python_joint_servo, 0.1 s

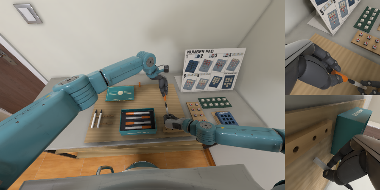R joints 41 63 -88 125 -21 -29 -2, 396 -175 851, 84 -5 -54, -6 98 -18, 0, tips 16 36 124, 16 57 125, 6 45 63. L joints 78 -6 -77 55 81 -67 35, 479 -148 962, -54 -20 -82, -76 53 37, 5, tips 15 -35 125, 23 -55 125, 6 -56 126. Torso joints 343. Base. Camera 132 -5 1392, 62 -4 -78, -6 -100 0
right.servo_j([0.711, 1.105, -1.533, 2.185, -0.361, -0.510, -0.038])
right.gripper.move(0.000)
right.move_thumb(0.016, 0.036, 0.124)
right.move_index(0.016, 0.057, 0.125)
right.move_middle(0.006, 0.045, 0.063)
left.servo_j([1.358, -0.101, -1.336, 0.961, 1.415, -1.165, 0.605])
left.gripper.move(0.005)
left.move_thumb(0.015, -0.035, 0.125)
left.move_index(0.023, -0.055, 0.125)
left.move_middle(0.006, -0.056, 0.126)
torso.move(0.343)
base.move(0.000, 0.000, 0.000)

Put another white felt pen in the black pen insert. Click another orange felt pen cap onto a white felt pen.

right.servo_j([0.708, 1.103, -1.531, 2.182, -0.366, -0.509, -0.035])
right.move_thumb(0.016, 0.048, 0.120)
right.move_index(0.018, 0.046, 0.121)
left.servo_j([1.366, -0.070, -1.394, 1.020, 1.425, -1.107, 0.652])
left.gripper.move(0.000)
left.move_thumb(0.015, -0.048, 0.121)
left.move_index(0.023, -0.050, 0.124)
left.move_middle(0.006, -0.049, 0.123)
torso.move(0.342)
